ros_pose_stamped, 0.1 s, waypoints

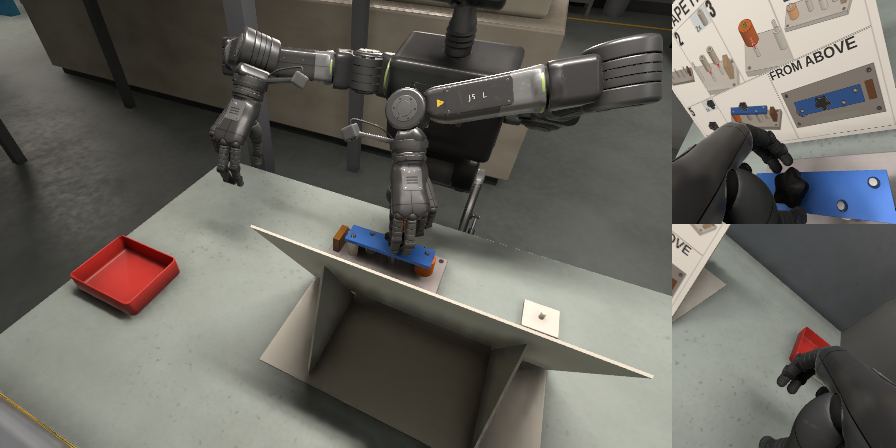R 520 -288 992, 0 0 -100, 100 0 0, 54, tips 15 12 125, 23 81 125, 6 81 125, -10 40 66, -22 39 60. L 509 33 939, 0 -1 -100, -87 -49 0, 44, tips 15 -17 124, 24 -76 125, 6 -77 125, -10 -40 66, -21 -39 60. Base. Camera 1004 149 1426, -66 -32 -68, -44 90 1
right_pose: {position: {x: 0.5205, y: -0.2881, z: 0.9922}, orientation: {x: -0.707, y: -0.707, z: 0.001, w: 0.001}}
right_gripper: {position: 0.0543}
right_thumb: {thumb_x: 0.0152, thumb_y: 0.0122, thumb_z: 0.1245}
right_index: {index_x: 0.0233, index_y: 0.0815, index_z: 0.1254}
right_middle: {middle_x: 0.0063, middle_y: 0.0815, middle_z: 0.1252}
right_ring: {ring_x: -0.0103, ring_y: 0.0397, ring_z: 0.0658}
right_little: {little_x: -0.0216, little_y: 0.0391, little_z: 0.0596}
left_pose: {position: {x: 0.5092, y: 0.0333, z: 0.9386}, orientation: {x: 0.864, y: -0.503, z: 0.002, w: 0.002}}
left_gripper: {position: 0.0440}
left_thumb: {thumb_x: 0.0151, thumb_y: -0.0175, thumb_z: 0.1242}
left_index: {index_x: 0.0241, index_y: -0.0763, index_z: 0.1253}
left_middle: {middle_x: 0.0064, middle_y: -0.0765, middle_z: 0.1252}
left_ring: {ring_x: -0.0099, ring_y: -0.0403, ring_z: 0.0659}
left_little: {little_x: -0.0213, little_y: -0.0389, little_z: 0.0595}
base: {forward: 0.0000, left: 0.0000, turn_left: 0.000}

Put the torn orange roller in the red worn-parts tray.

right_pose: {position: {x: 0.5205, y: -0.2876, z: 0.9924}, orientation: {x: -0.707, y: -0.707, z: 0.000, w: 0.000}}
right_gripper: {position: 0.0549}
right_thumb: {thumb_x: 0.0158, thumb_y: 0.0117, thumb_z: 0.1245}
right_index: {index_x: 0.0233, index_y: 0.0807, index_z: 0.1254}
right_middle: {middle_x: 0.0063, middle_y: 0.0807, middle_z: 0.1252}
right_ring: {ring_x: -0.0104, ring_y: 0.0397, ring_z: 0.0660}
right_little: {little_x: -0.0213, little_y: 0.0396, little_z: 0.0590}
left_pose: {position: {x: 0.5081, y: 0.0340, z: 0.9378}, orientation: {x: 0.931, y: -0.365, z: 0.000, w: 0.000}}
left_gripper: {position: 0.0444}
left_thumb: {thumb_x: 0.0149, thumb_y: -0.0175, thumb_z: 0.1243}
left_index: {index_x: 0.0241, index_y: -0.0772, index_z: 0.1253}
left_middle: {middle_x: 0.0064, middle_y: -0.0768, middle_z: 0.1251}
left_ring: {ring_x: -0.0099, ring_y: -0.0404, ring_z: 0.0660}
left_little: {little_x: -0.0212, little_y: -0.0390, little_z: 0.0587}
base: {forward: -0.0004, left: -0.0005, turn_left: 0.000}
